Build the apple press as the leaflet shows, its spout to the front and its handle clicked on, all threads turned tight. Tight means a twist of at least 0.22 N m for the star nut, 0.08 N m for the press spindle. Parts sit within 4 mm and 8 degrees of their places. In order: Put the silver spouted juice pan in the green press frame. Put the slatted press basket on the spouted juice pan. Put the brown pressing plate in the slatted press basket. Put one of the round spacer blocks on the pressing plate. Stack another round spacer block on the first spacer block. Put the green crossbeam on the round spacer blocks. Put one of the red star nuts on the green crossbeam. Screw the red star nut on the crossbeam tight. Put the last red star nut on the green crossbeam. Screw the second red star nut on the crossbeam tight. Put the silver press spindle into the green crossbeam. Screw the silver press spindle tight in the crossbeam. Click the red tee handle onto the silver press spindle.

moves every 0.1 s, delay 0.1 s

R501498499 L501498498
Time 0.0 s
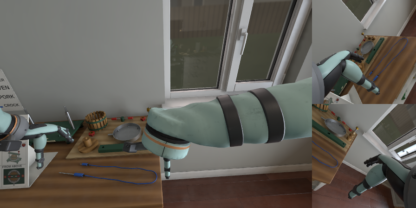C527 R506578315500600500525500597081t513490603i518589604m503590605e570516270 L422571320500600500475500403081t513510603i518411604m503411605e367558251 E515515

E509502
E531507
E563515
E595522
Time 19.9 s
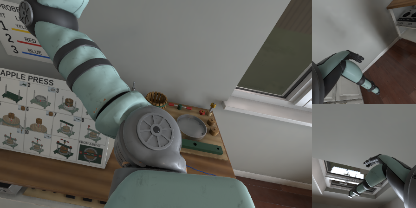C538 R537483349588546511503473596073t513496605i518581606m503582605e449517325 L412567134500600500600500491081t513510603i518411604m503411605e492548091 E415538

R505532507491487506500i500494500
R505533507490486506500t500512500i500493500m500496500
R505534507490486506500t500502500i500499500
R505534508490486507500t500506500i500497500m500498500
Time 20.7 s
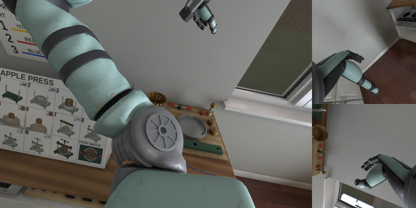C538 R539514356569566528464499593037t513518604i518566605m503569605e453505319 L412568134500600500600500491081t513510603i518411604m503411605e492548091 E415538

R505534507490486507500
R506533508490486506500
R506533508490486506500
R505534508490486506500e523491514
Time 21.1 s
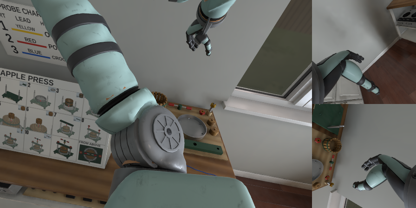C538 R540528359558576530447507584047t513510604i518569605m503569605e459500321 L412568134500600500600500491081t513510603i518411604m503411605e492548091 E415538

R505533509490486506500e525494516
R505533509490486506500
R505534508490486506500
R506534508490486506500
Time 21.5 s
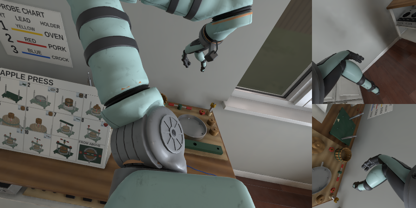C538 R542546363542586528426514566047t513509604i518569605m503569605e474496329 L412567134500600500600500491081t513510603i518411604m503411605e492547091 E415538

R506534508491486506500
R505534508491486506500
R505533508490486506500
R505533509490486506500
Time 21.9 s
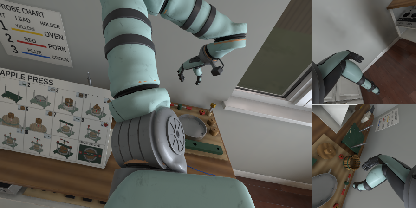C538 R543560366530593524414515549047t513509604i518569605m503569605e484498336 L412567134500600500600500491081t513510603i518411604m503411605e492548091 E415538

R505534509491487505500
R505534508491487505500
R505533508491486506500e522526521
R505534508490486506500e521529520
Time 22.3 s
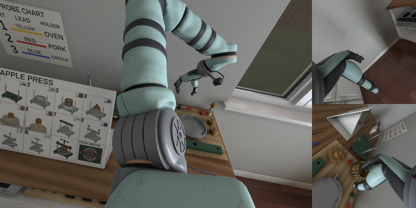C538 R544578370515598513404512524047t513509604i518569605m503569605e498508347 L412567134500600500600500491081t513510603i518411604m503411605e492547091 E415538

R505534507490486505500e522527516
R504535506492487505500e519529514
R503537505495492504500
R502540503498497501500
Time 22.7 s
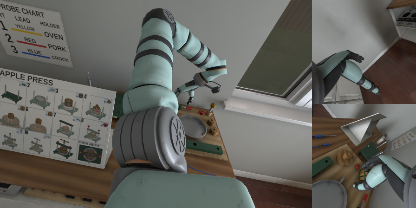C538 R546595372506600500400506502047t513509604i518569605m503569605e507521354 L412567134500600500600500491081t513510603i518411604m503411605e491547090 E415538

R502541501
R502539500
R501534500
R500526500
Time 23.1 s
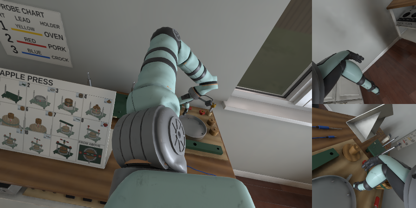C538 R546614373505600499400505501047t513509604i518569605m503569605e513529356 L412567134500600500600500491081t513510603i518411604m503411605e492547091 E415538

R500513499
hold
hold
R501498500
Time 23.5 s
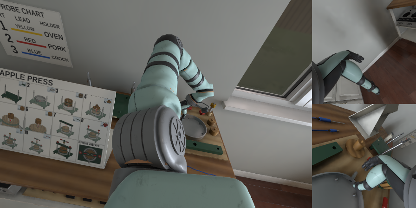C538 R546619373505600500400505501047t513509604i518569605m503569605e514530356 L412567134500600500600500491081t513510603i518411604m503411605e491547090 E415538

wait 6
R500499499
hold
R500498500
hold
hold
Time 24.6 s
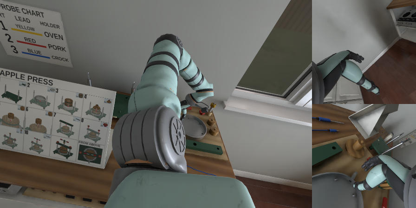C538 R546619373506600500400506501047t513509604i518569605m503569605e514530356 L412567134500600500600500491081t513510603i518411604m503411605e492547091 E415538

R499506499
R497514498
R498515499
R499514499
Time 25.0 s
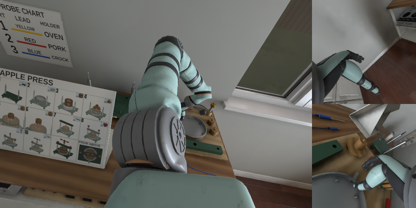C538 R545623373506600500400506501047t513509604i518569605m503569605e515532356 L412567134500600500600500491081t513510603i518411604m503411605e492547091 E415538

R500512499
R501511499
R501506500
hold
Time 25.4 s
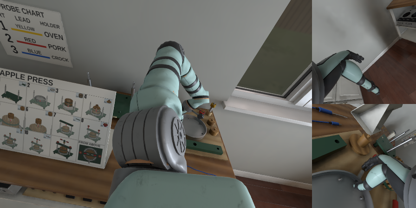C538 R545629373505600500400505501047t513509604i518569605m503569605e517535357 L412567134500600500600500491081t513510603i518411604m503411605e492547091 E415538

hold
Rt500503500i500497500m500497500
Rt500505500i500495500m500495500
Rt500505500
Rt500505500i500495500m500495500
Rt500504500i500495500m500495500
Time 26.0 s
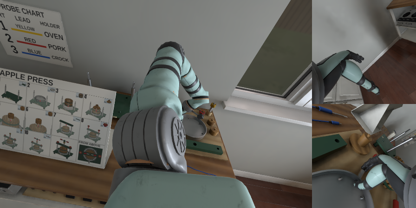C538 R545629373506600500400506501039t513514604i518565606m504565605e517535357 L412567134500600500600500491081t513510603i518411604m503411605e492547091 E415538

Rt500504500i500495500m500495500
Rt500499500i500494500m500495500
Ri500494500m500495500
Ri500499500m500495500
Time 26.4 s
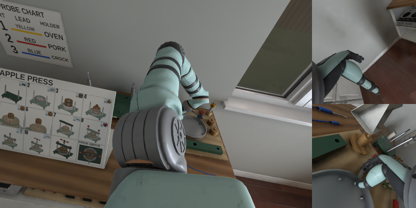C538 R545629373506600500400506501032t513515605i518560606m504560605e517535357 L412567134500600500600500491081t513510603i518411604m503411605e491547091 E415538

Rt500512498i500494498m500498499
Rt502525494i500488496m500496498
Rt503533490i499482494m500493497
Rt502530490i499482494
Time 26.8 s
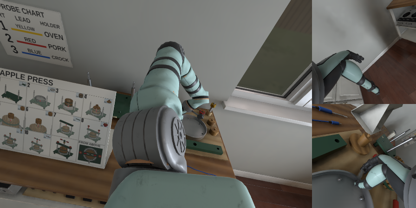C538 R545629373506600500400506501029t514516604i518558605m503557605e517535357 L412567134500600500600500491081t513510603i518411604m503411605e492547091 E415538

Ri499479493m500493498
Rt502525491
hold
hold
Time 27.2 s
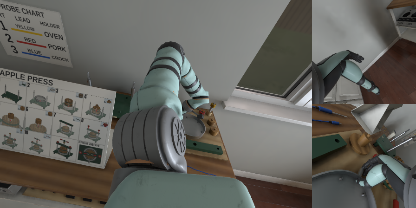C538 R545629373506600500400506501020t513522604i518559605m503549602e517535357 L412567134500600500600500491081t513510603i518411604m503411605e491547091 E415538

R500493499500499499500
R500487499500499498500
R500485500500500497500
R500485500500500497500
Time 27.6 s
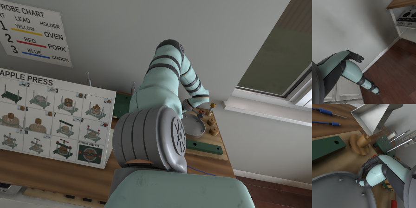C539 R544626373507600500400507501019t512521604i518559605m504548602e515532356 L412567134500600500600500491081t513510603i518411604m503411605e491547090 E415538

R500483499500500497500
R500485499500500497500
R501490500500500497500
Rt506525491
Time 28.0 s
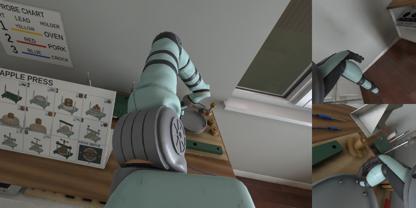C538 R544621373511599500401511501019t511521604i518559605m504548602e512528356 L412567134500600500600500491081t513510603i518411604m503411605e492547091 E415538

hold
hold
R500498499
hold
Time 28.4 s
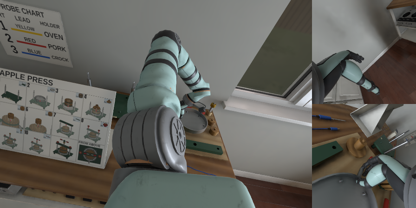C539 R544620373512599499401512501019t512521604i518559605m504548602e512528356 L412567134500600500600500491081t513510603i518411604m503411605e491547090 E415538

hold
hold
R493489497500496499500
R483480494500492499500
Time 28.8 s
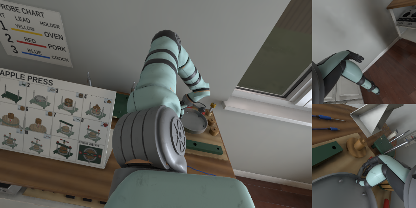C539 R543619372512599500401512498019t513521604i518559605m504548602e510526355 L412567134500600500600500491081t513510603i518411604m503411605e491547090 E415538

R475472491500489499500
R471468489500486499500e470474490
R469467489500485500500
R469467489500485500500
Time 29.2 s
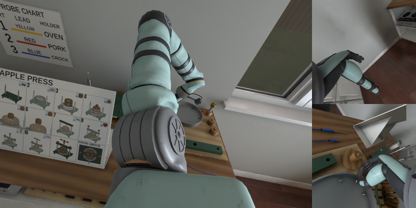C538 R531607368512599503403512479019t513521604i518559605m504548602e498515351 L412567134500600500600500492081t513510603i518411604m503411605e492547091 E415538

R469466490499485500500
R470466490499486500500
R469467489500485500500
R468468490500484500500
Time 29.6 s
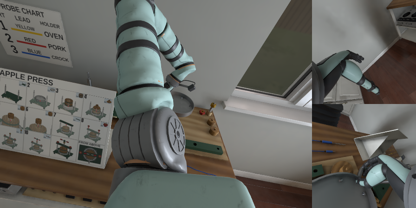C538 R516592364511599505410512457019t513521604i518559605m504548602e485503341 L412567134500600500600500492081t513510603i518411604m503411605e492547090 E415538

R468468491499483499500t505526490
R468469492499482499500
R468472493500482500500
R469474495500483501500
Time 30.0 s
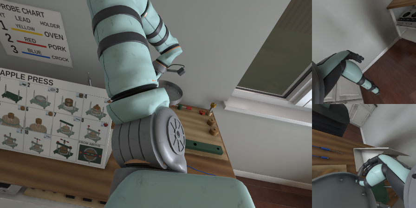C538 R504581361510599507423513438019t513521604i518559605m504548602e476497332 L412567134500600500600500492081t513510603i518411604m503411605e492547091 E415538

R469475496500484500500
R468476498500485500500
R465477500500487500500
R462479503500488500500
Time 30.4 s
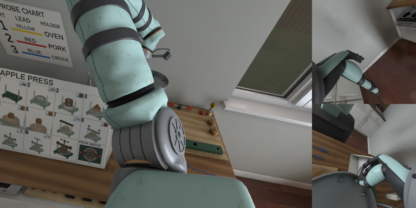C538 R487570360508599509442512420019t514521604i518559605m504548602e469491318 L412567134500600500600500492081t513510603i518411604m503411605e492547091 E415538

R460485508500488500500
R459491512500487500500
R460498516500486500500
R462505519500485500500e495513514
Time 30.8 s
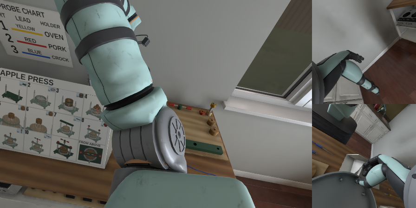C538 R468566365507599509459511409019t514521604i518559605m504548602e466492318 L412567134500600500600500491081t513510603i518411604m503411605e492548091 E415538

R467515518500486500500
R473523515501489500500
R481531510501494500500
R489537505501498501500
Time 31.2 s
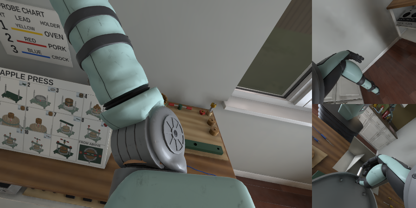C538 R457575371507599509475511404019t513521604i518559605m504548602e463499323 L412567134500600500600500491081t513510603i518411604m503411605e492548090 E415538

R496540502
R500539501
R501533500e492518507
R502524500
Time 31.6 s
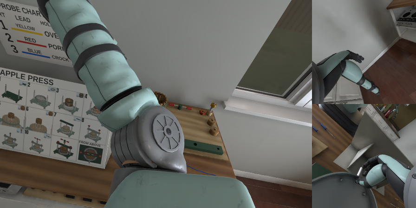C538 R455595372506599509475510404019t513521604i518559605m504548602e457512330 L412567134500600500600500491081t513510603i518411604m503411605e492548090 E415538

R502511499
R501501499
hold
hold
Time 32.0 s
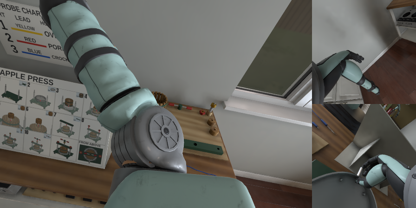C538 R455598372506599509475511404019t513521604i518559605m504548602e456514330 L412567134500600500600500491081t513510603i518411604m503411605e492548090 E415538

hold
R501498500502500500500
hold
hold
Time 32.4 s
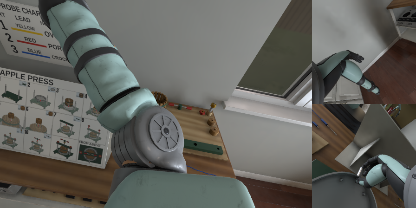C538 R455598372505599511475512404019t513521604i518559605m504548602e456514330 L412567134500600500600500491081t513510603i518411604m503411605e492548090 E415538

R500507499501499500500
R500518499
R500522500501498499500
R500522500
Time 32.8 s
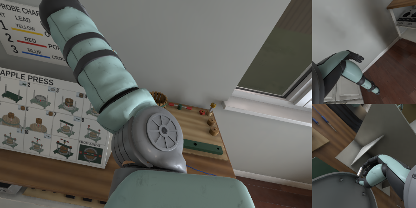C538 R454605372506599511477512403019t513521604i518559605m504548602e454519331 L412567134500600500600500491081t513510603i518411604m503411605e492548091 E415538

R500521500
R501520499e491520502
R501516499e488522498 Le499499500
R501512499e489520497
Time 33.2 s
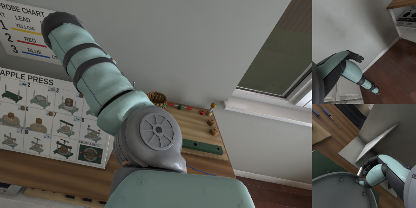C538 R454615372506599510477512403019t513521604i518559605m504548602e450528332 L412567134500600500600500491081t513510603i518411604m503411605e492548090 E415538

R501509500e491516497
R501506500e493512497
R501504499e495510499
R501503499e496507498
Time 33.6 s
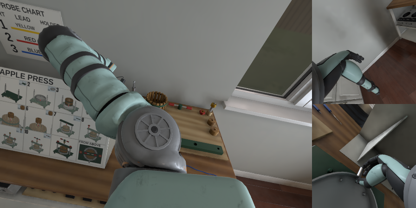C538 R454619372506599511477512403019t513521604i518559605m504548602e448533332 L412567134500600500600500492081t513510603i518411604m503411605e492548090 E415538

R501501499
Rt506525490i498477492
hold
R501498500
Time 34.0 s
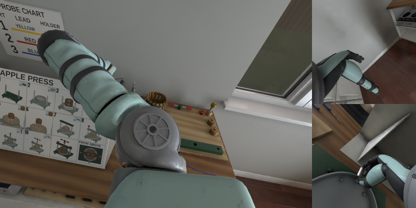C538 R454621372506599511477512403019t514521604i517559605m504548602e447535331 L412567134500600500600500491081t513510603i518411604m503411605e492548090 E415538

hold
hold
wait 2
R502498499501498499500
R503498499501495499500e494507496
